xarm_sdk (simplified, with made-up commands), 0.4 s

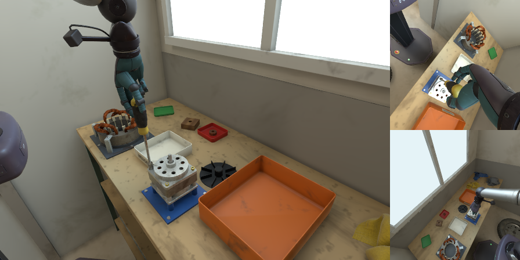R 415 -157 1123, 5 -47 -88, 3 88 -47, 45, tips 15 17 124, 24 76 125, 6 77 125, -10 41 66, -21 39 59. Base. Camera 221 -652 1360, 51 69 -51, 78 -62 -5
arm.set_servo_cartesian([414.7, -157.3, 1123.3, -152.0, 3.4, -179.8])
arm.set_gripper_position(394)
arm.move_thumb(14.5, 16.9, 124.2)
arm.move_index(24.2, 76.3, 125.1)
arm.move_middle(6.4, 76.6, 124.9)
arm.move_ring(-9.9, 40.5, 65.7)
arm.move_little(-21.1, 39.0, 59.5)
base.move(0.0, 0.0, 0.0)

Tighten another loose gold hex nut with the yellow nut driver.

arm.set_servo_cartesian([413.0, -159.1, 1118.9, -152.1, 3.8, -120.2])
arm.set_gripper_position(392)
arm.move_thumb(14.6, 17.5, 124.1)
arm.move_index(24.2, 76.5, 125.1)
arm.move_middle(6.4, 76.9, 124.8)
arm.move_ring(-9.9, 40.5, 64.8)
arm.move_little(-20.8, 39.0, 59.5)
